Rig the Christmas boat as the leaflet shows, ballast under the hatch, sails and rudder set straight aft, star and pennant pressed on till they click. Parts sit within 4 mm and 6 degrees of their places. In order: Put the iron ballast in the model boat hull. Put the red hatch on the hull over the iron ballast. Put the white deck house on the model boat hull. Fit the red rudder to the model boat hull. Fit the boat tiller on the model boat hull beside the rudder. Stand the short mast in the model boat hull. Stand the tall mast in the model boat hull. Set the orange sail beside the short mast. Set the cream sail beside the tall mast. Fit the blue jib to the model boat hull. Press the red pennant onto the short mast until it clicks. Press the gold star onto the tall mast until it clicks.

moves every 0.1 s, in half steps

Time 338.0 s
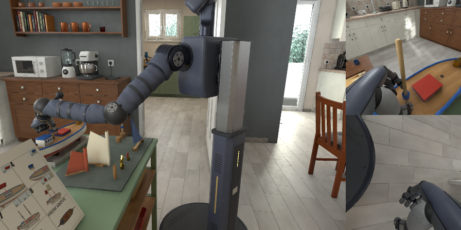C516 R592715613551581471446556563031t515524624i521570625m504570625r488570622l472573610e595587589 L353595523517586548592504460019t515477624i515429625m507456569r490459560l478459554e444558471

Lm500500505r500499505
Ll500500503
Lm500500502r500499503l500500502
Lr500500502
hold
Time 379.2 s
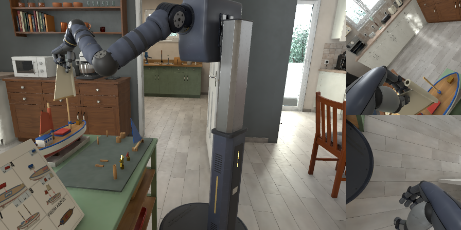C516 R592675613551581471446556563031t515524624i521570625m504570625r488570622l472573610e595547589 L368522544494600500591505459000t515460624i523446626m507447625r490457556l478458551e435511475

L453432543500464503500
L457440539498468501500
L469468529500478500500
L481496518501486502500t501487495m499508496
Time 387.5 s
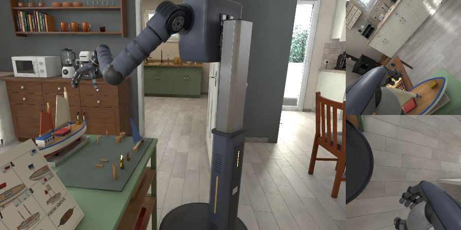C516 R592675613551581471446556563031t515524624i521570625m504570625r488570622l472573610e595547589 L380549575494599486598504482096t515512623i521395624m504394625r488399623l472400605e437525504

Ll500496498
L504502499t500496501i500507501m500505500r500503500l500499500
L521516497499500498500t500489501i500515501m500513500r500512500l500507504
L543534495497498500500t500485501i500514500m500513500
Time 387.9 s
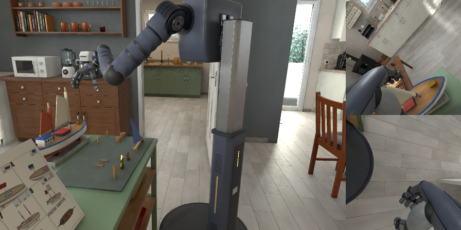C516 R592675613551581471446556563031t515524624i521570625m504570625r488570622l472573610e595547589 L382551574494599486598503482091t515507624i521403626m504399625r488399622l472399604e437526504

L564552495497498500500t500487500i500511500m500513500r500511500l500509504
L581564494496500498500t500488500i500512500m500513500r500511500l500510503
L589570493496500498500t500487500i500513500m500512500r500511500l500510502
L589572493494500500500t500486500i500512500m500512500r500511500l500512501e543528479
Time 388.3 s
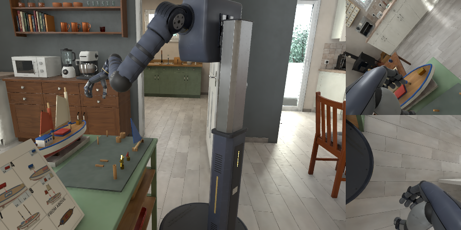C516 R592675613551581471446556563031t515524624i521570625m504570625r488570622l472573610e595547589 L398564573495598483599502483058t515490624i521419625m504416625r488414622l472412609e446532500

L589572493t500489500i500512500m500512500r500512500l500513500e543526482
L587572494496498498500t500491500i500505500m500512500r500512500l500512500e546528487
L589572493496498498500t500492500i500505500m500504500r500511500l500505500e549528490
L589570493t500498500i500503500m500504500r500506500l500505500
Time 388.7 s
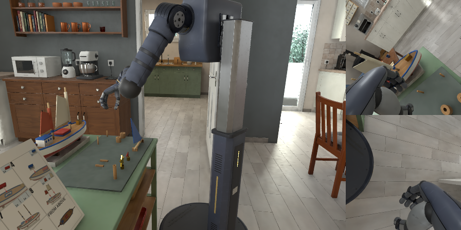C516 R592675613551581471446556563031t515524624i521570625m504570625r488570622l472573610e595547589 L417579571495598480599501484033t515478624i521429625m504429625r488428622l472426609e456538496

L589570493496500498500t500497500r500503500
L589572493496500498500t500498499
L587572492494498500500t500498500
L586570493t500496499i500502499
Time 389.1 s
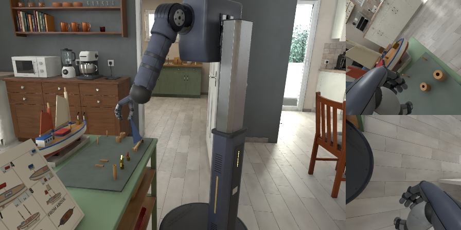C516 R592675613551581471446556563031t515524624i521570625m504570625r488570622l472573610e595547589 L436594569496597477599501484028t515475624i521432625m505431625r488431622l472429609e467543495

L584568494496500498500t500500501i500499500e545516504
L579564494496500498500i500499500e539514506
L561548495t500501500
L541532496
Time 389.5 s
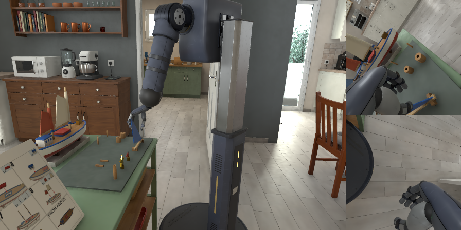C516 R592675613550581471446556563031t515524624i521570625m504570625r488570622l472573610e595547588 L452607568496597475599500485028t515474625i521432625m505431625r488431622l472429609e476546496

L521516497
L504506499
hold
hold
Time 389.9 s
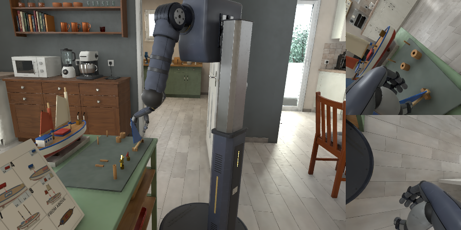C516 R592675613551581471446556563031t515524624i521570625m504570625r488570622l472573610e595547589 L454610568497597475599500485027t515474624i521432625m505431625r488431622l472429609e478547496

hold
hold
L499516493498500501500
L498534488
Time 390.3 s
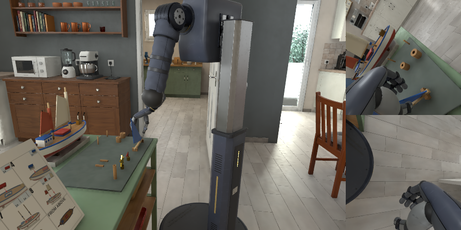C516 R592675613551581471446556563031t515524624i521570625m504570625r488570622l472573610e595547589 L454612567496596474599500485027t515474624i521432625m505431625r488431622l472429609e478547496

L498544486
L498544486
L498540488
L501534492
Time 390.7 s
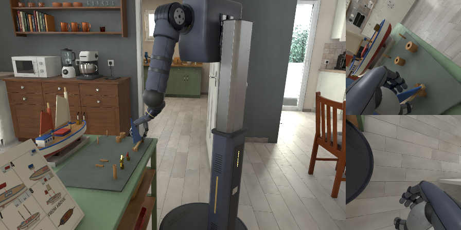C516 R592675613551581471446556563031t515524624i521570625m504570625r488570622l472573610e595547589 L454621564496597474599500485027t515474624i521432625m505431625r488431622l472429609e479547496

L499528493
L499524493
hold
hold
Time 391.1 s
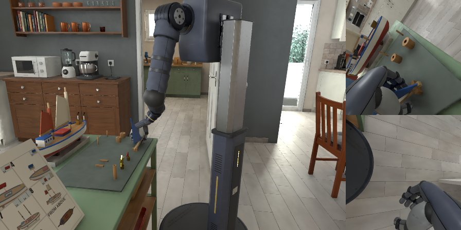C516 R592675613551581471446556563031t515524624i521570625m504570625r488570622l472573610e595547589 L454625563496597474599500485027t515474624i521432625m505431625r488431622l472429609e480547496

L500500500
Lt500496500i500504500m499504500r500506500l500505500
hold
Li500504500m500504500r500506500l501505500
Lt500497500i500504500m500505500r500506500l501505500
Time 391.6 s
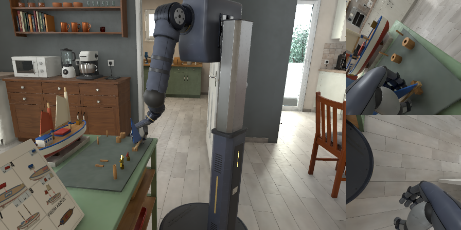C516 R592675613551581471446556563031t515524624i521570625m504570625r488570622l472573610e595547589 L454625563496597474599500485020t515471624i521435625m504435625r488437622l472434609e480547496

Lt500497500i500504500r500506500l500505500
Li500505500m500505500r500506500l500505500
Lt500497500i500505500m500505500r500506500l500505500
Lt500497500i500505500m500505500r500506500l500505500
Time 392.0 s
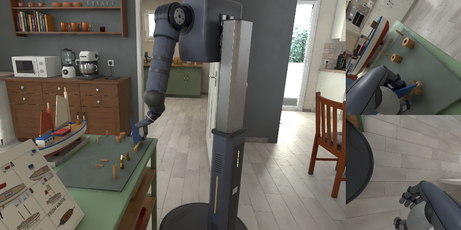C516 R592675613551581471446556563031t515524624i521570625m504570625r488570622l472573610e595547589 L454625563496597474599500485012t516468624i521441625m504441625r488444622l472441609e480547496

Lt499496500i500505500m500505500l500505500
Lt499496500i500505500m500503500r500501499l500505500
Lt500498499i500501499m500501499r500502499
Lt501491497i500504498m500502498r500503499
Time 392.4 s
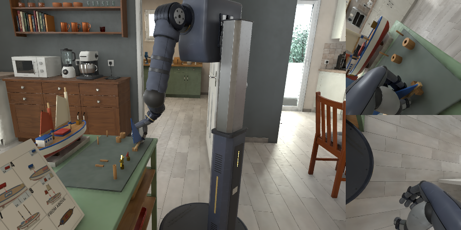C516 R592675613551581471446556563031t515524624i521570625m504570625r488570622l472573610e595547589 L453625563496597474599500485007t515466625i521444626m504444626r487447622l472447609e480547496

Lt502485495i499507497m501504498r500502499
Lt502484495i499509497m501505498r501502499
L502492499t502484495m500506498r501503499
L500476500i500509497m500506498r501503499l500501500e492496494
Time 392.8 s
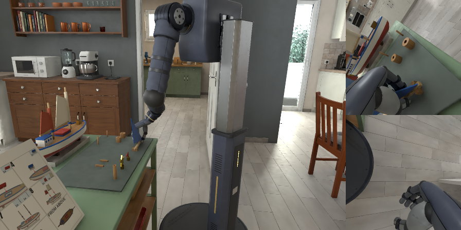C516 R592675613551581471446556563031t515524624i521570625m504570625r488570622l472573610e595547589 L453624563496596474599500484005t516464624i521444625m504444625r488447622l472447609e480547496

L500466500i500510496e489496491
L501462502r500502499e492496491
L502472499
L500486500
